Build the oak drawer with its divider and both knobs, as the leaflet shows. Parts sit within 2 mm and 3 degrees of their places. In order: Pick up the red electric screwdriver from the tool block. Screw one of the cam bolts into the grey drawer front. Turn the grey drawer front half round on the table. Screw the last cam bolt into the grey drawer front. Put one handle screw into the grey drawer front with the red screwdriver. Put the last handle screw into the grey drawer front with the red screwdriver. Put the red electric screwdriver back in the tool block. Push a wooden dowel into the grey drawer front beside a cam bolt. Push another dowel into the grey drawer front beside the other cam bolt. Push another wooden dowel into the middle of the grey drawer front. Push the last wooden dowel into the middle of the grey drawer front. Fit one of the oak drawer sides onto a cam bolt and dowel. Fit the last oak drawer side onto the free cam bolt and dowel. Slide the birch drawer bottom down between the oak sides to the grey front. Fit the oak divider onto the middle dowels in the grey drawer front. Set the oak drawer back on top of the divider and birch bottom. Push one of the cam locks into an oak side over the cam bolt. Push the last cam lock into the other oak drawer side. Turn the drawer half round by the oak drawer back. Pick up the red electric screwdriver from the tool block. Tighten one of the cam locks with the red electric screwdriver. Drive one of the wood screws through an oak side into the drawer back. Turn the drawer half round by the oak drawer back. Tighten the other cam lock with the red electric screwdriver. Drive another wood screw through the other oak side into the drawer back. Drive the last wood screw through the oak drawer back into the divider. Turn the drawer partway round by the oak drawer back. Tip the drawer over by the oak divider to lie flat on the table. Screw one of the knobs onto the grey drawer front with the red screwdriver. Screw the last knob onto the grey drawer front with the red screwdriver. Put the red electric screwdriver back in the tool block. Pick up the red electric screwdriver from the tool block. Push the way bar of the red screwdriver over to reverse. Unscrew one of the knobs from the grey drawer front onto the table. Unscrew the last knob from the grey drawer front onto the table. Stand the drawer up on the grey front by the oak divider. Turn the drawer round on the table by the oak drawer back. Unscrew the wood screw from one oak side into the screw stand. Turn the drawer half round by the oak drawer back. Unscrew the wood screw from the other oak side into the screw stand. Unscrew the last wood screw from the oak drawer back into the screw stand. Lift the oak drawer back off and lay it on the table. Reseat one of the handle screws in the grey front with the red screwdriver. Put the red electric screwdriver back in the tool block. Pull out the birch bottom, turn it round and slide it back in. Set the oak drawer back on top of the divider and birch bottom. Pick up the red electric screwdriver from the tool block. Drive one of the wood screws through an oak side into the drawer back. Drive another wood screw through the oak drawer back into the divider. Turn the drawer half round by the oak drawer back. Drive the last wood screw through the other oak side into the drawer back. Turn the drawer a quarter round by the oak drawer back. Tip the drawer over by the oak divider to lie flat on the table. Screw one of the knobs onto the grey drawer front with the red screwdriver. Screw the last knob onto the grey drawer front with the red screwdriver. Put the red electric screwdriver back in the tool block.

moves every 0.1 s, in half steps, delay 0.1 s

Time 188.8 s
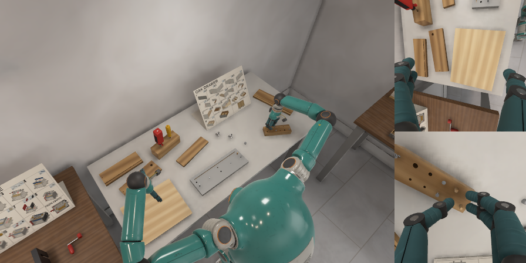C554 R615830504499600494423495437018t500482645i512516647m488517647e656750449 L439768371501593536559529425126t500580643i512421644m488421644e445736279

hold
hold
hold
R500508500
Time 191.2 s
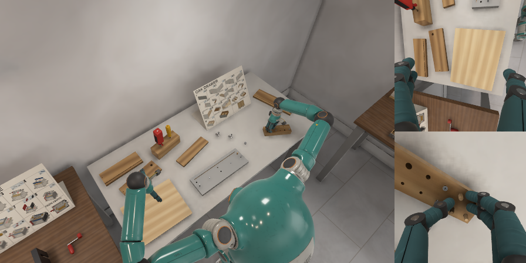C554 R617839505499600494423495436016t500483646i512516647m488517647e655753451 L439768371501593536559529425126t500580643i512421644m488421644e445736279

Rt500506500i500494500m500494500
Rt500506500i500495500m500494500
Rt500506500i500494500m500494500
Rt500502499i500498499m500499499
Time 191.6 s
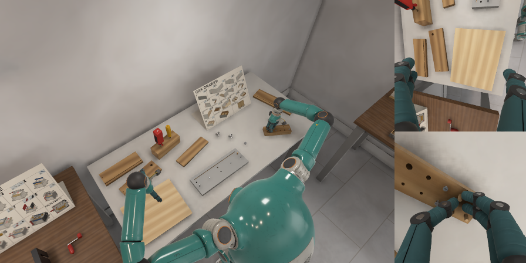C554 R617839505499600494423495436004t500489646i512510647m488510647e655753451 L439768371501593536559529425126t500580643i512421644m488421644e445736279

Rt500504498i500496498m500498499
Rt500505497i500495497m500498498
Rt500506497i500494497m500496498
Rt500505498m500497499
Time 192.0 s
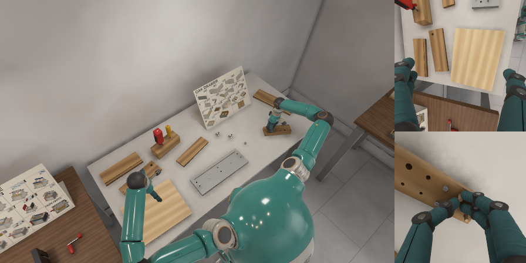C554 R617839505499600494423495436000t500491645i512509647m488506646e655753451 L439768371501593536559529425126t500580643i512421644m488421644e445736279

R500494500i500493498
R500486500
R500470500
R498454500
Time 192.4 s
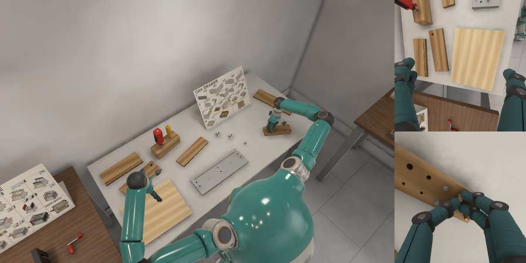C554 R617838505499600494423495436000t500492645i512509647m488504645e655752450 L439768371501593536559529425126t500580643i512421644m488421644e445736279

R489446493
R475448482
R452456468
R431466451
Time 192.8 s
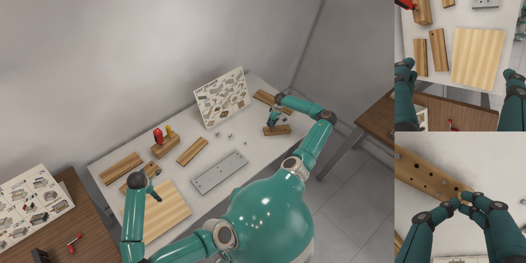C554 R614828503499600494423495436000t500492645i512509647m488503645e656748448 L439768371501593536559529425126t500580643i512421644m488421644e445736279

R414474439
R406476435
R406478435
R408480435
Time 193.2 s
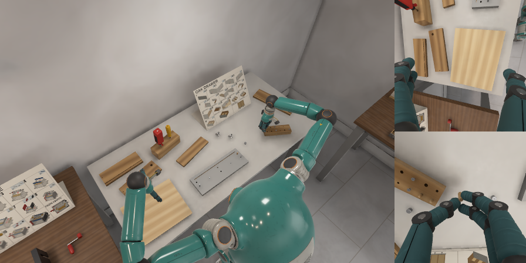C554 R597821491499600494423495436000t500492645i512509647m488503645e655748449 L439768371501593536559529425126t500580643i512421644m488421644e445736279

R408484435e465512527
R407486433e455514533
R407488433e449520535
R407492433500502500500e440526537
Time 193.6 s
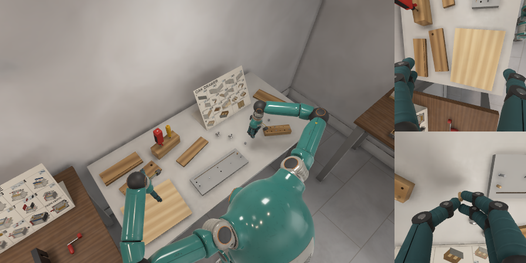C554 R577817476499600494423495436000t500492645i512509647m488503645e647751455 L439768371501593536559529425126t500580643i512421644m488421644e445736279

R405496433e427526538
R402498434500500502500e416522536
R405502433
R405506433
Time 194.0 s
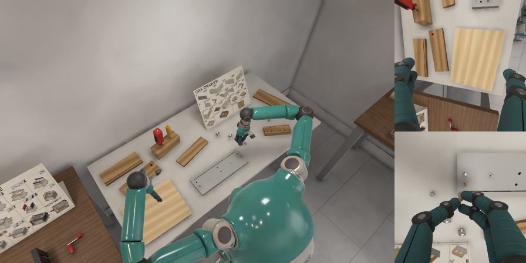C554 R557816462499600494423495436000t500492645i512509647m488503645e631756463 L439768371501593536559529425126t500580643i512421644m488421644e445736279

R407510433
R407512433
R408514435
R407518433
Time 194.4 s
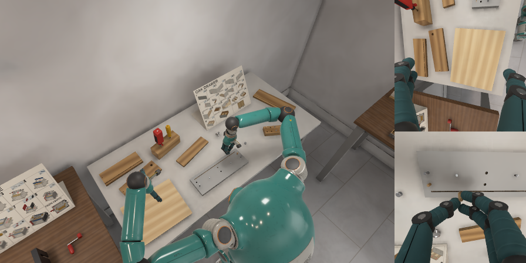C554 R536818448499600493423495436000t500492645i512509647m488503645e609762468 L439768371501593536559529425126t500580643i512421644m488421644e445736279

R407522433e390518489
R407524433501500502500t500504499i500492497e392514479
R409526433
R407526433
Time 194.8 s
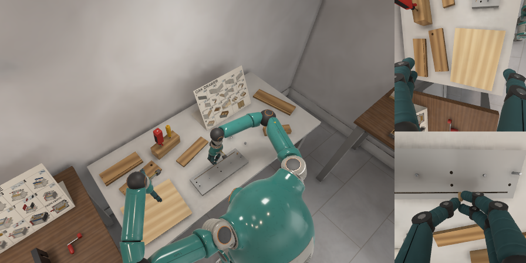C554 R516823433499600494423495436000t500492645i512509647m488503645e585766466 L439768371501593536559529425126t500580643i512421644m488421644e445736279

R411528434
R414528439
R430524449
R451516464
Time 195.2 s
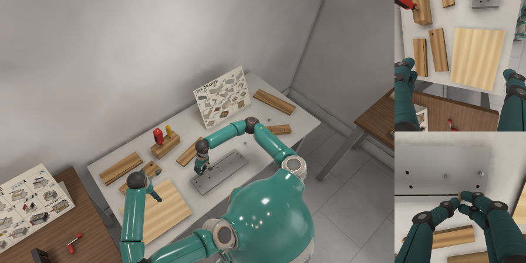C554 R497829419499600494423495436000t500492646i512509647m488503645e564771456 L439768371501593536559529425126t500580643i512421644m488421644e445736279

R475508482
R491504494
hold
hold
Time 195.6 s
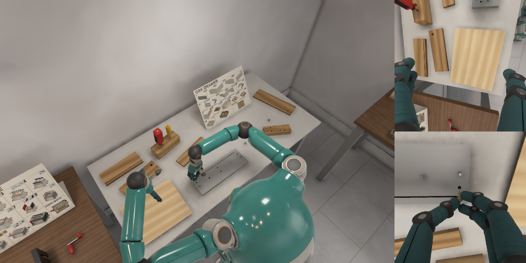C554 R490831414499600494423495436000t500492646i512509647m488503645e557772451 L439768371501593536559529425126t500580643i512421644m488421644e445736279

hold
R502512500500500498500
R502524499
R503532497502500499500
R503530497502500499500e495506495
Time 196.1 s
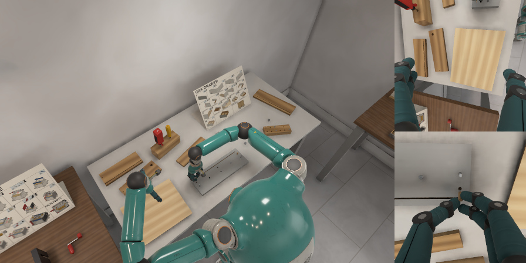C554 R490834414499600494423496436000t500492646i512509647m488503645e557774451 L439768371501593536559529425126t500580643i512421644m488421644e445736279

R501518496502500499500e497502497
R500506498e498500500
hold
hold
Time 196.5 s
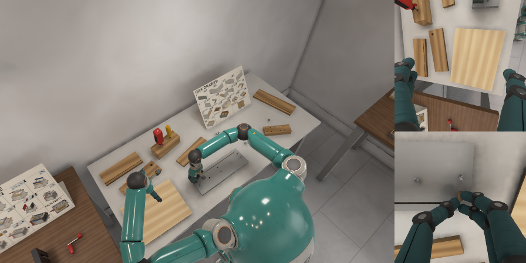C554 R490838414500600496423497437000t500492646i512509647m488503645e556775450 L439768371501593536559529425126t500580643i512421644m488421644e445736279

hold
hold
R498502500
R496506499
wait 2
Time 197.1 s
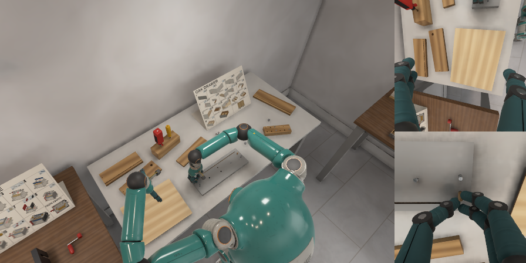C554 R490838414500600496423497436000t500492646i512509647m488503645e556775450 L439768371501593536559529425126t500580643i512421644m488421644e445736279

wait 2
R500502502
R500504502
R500506502
R500504502
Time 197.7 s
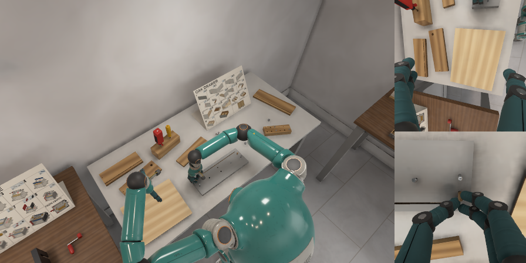C554 R490839414500600496423497436000t500492646i512509647m488503645e556775450 L439768371501593536559529425126t500580643i512421644m488421644e445736279

R500504502
R500504502
R500506502
R500506502
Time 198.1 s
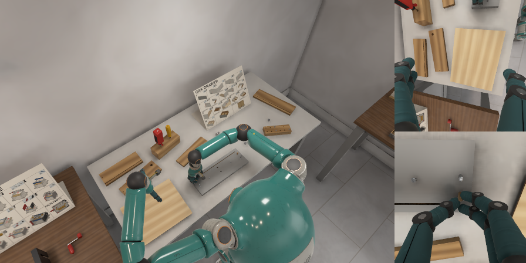C554 R490840414500600496423497436000t500492646i512508647m488503645e556776450 L439768371501593536559529425126t500580643i512421644m488421644e445736279

R500500500
hold
hold
hold
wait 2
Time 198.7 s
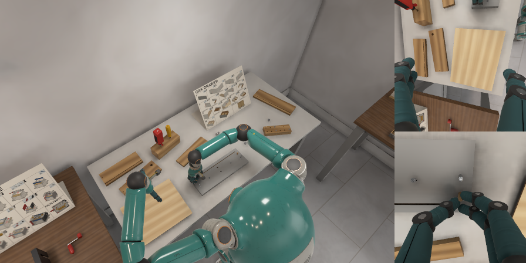C554 R490840414500600496423497436000t500491646i512508647m488503645e556776450 L439768371501593536559529425126t500580643i512421644m488421644e445736279

R500500502t500504498i500494497
Rt500501499i500497499
Rt500499500i500501500m500501500
Rt500498500i500502500m500502500
Rt500497500i500503500m500504500
Rt500496500i500504500m500505500
Rt500492500i500507500m500510501
Rt500494500i500505499m500509501
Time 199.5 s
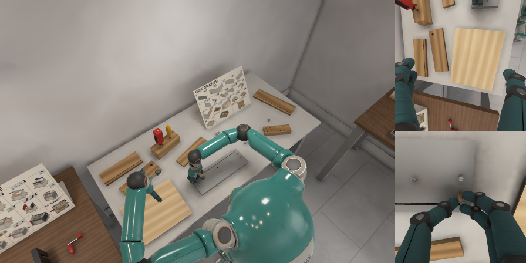C554 R490840414500600496423497436004t500488646i512512647m488506645e556776450 L439768371501593536559529425126t500580643i512421644m488421644e445736279

Rm500507501
hold
hold
Rm500501500
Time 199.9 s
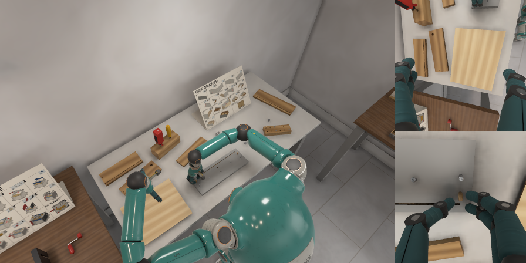C554 R490840414500600496423497436017t500482646i512517646m488516646e556776450 L439768371501593536559529425126t500580643i512421644m488421644e445736279

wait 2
R498490500
R499482498
R496480491502500500500
R493486484504500501500
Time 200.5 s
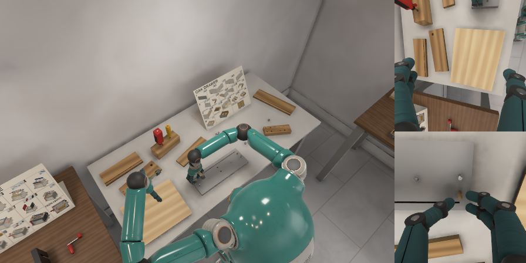C554 R489838414500600496423497436017t500482646i512517646m488516646e556775450 L439768371501593536559529425126t500580643i512421644m488421644e445736279

R490494479506500501500
R490500479506500499500
hold
R499500496
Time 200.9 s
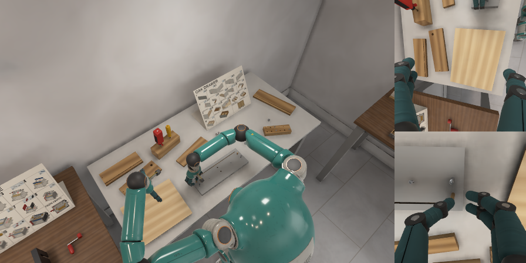C554 R487836410500600500423500436017t500482646i512517646m488516646e552774447 L439768371501593536559529425126t500580643i512421644m488421644e445736279

R500500500
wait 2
R500506500
R500512500
R500516500
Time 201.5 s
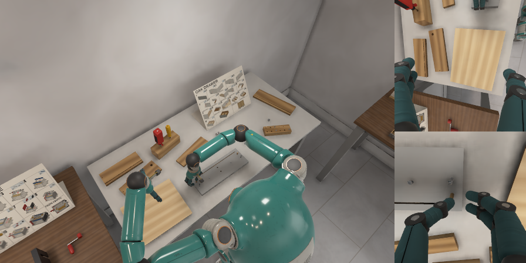C554 R487837410500600500423500436017t500482646i512517646m488516646e552774447 L439768371501593536559529425126t500580643i512421644m488421644e445736279

R500516500
R500520500
R500522500
R499524498
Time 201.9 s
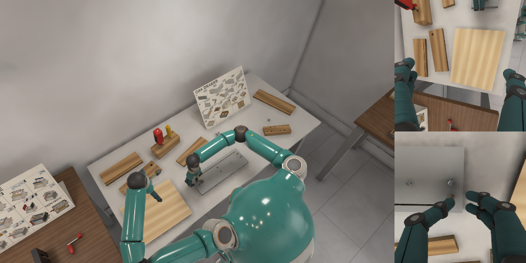C554 R488838410500600500423500436017t500483645i512517646m488516646e552775447 L440768371501593536559529425126t500580643i512421644m488421644e445736279

R499526498
R500528498
R500528500
hold
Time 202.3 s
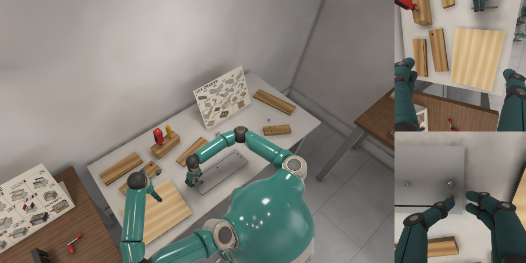C554 R488840410501600501423501436016t500483644i512517646m488516646e551776446 L440768371501593536559529425126t500580643i512421644m488421644e445736279

Rt500499502
hold
Rt500498503
R499522498
R499512498
R500498500m500501500
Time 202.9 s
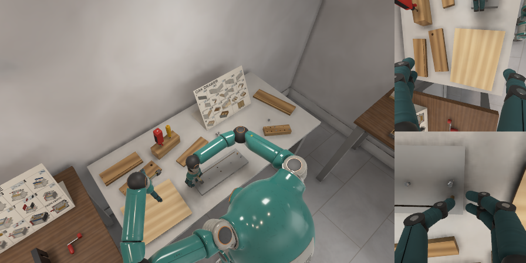C554 R488840410501600501423502436016t500483645i512517646m488516646e551775446 L440768371501593536559529425126t500580643i512421644m488421644e445736279

R508474508497504503500t500498502
R520454519497508503500
R547458538500516502500t500500499
R569476557500524502500
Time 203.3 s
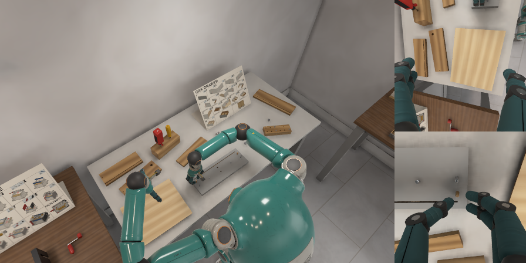C554 R490833413500600500420500440019t500481647i512517646m488517646e554773449 L439768371501593537559529425126t500580643i512421644m488421644e445736279

R583490569498530500500
R589496574498534500500e602492555
R591502575498534500500e608490548
R595502578500534500500e616490540
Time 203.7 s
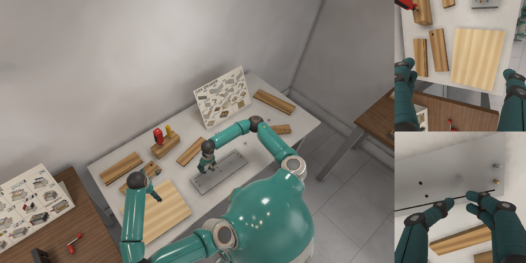C554 R509831428499600500409499460018t500482646i512517646m488517646e572771461 L439768371501593537559529425126t500580643i512421644m488421644e445736279

R595502578500534500500e618490530
R593500577500534502500e618486522
R591502575498534500500
R591502575498534500500
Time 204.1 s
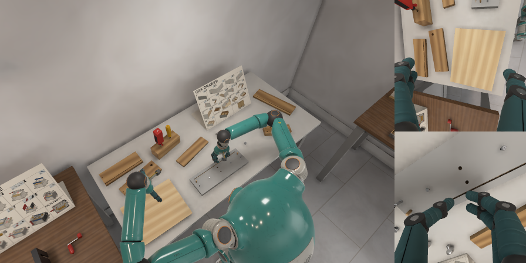C554 R529831444497600499401497484018t500482646i512517646m488517646e598769468 L439768371501593536559529425126t500580643i512421644m488421644e445736279

R591500577500534500500
R595502576500534500500
R593500575498532501500
R591502575498532501500
